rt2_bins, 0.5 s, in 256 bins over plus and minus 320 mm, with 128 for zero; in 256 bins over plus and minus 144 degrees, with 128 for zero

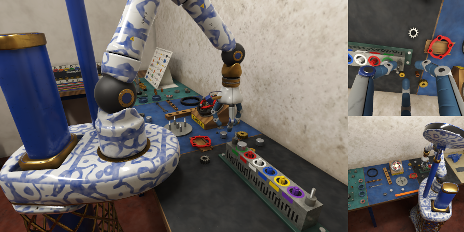R 415 141 158, 0 -1 -100, 6 100 -1, 45, tips 0 -30 146, 26 15 147, -26 15 147. Base. Camera 216 -542 509, 0 91 -41, 100 -2 -4

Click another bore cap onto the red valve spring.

0 93 167 120 128 128 129 174 128 128 128 128 128 128 128 128 128 128 128 128
